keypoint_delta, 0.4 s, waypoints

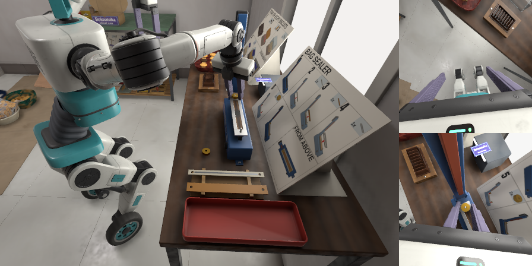R 139 405 683, 22 92 32, 82 0 -57, 33. L -223 294 977, 0 100 0, 67 0 -74, 128. Base. Camera 504, 1 66 75, 100 -1 0

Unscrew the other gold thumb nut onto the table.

R480500528568500467507500425 L500500500500500500500500500 B500500500
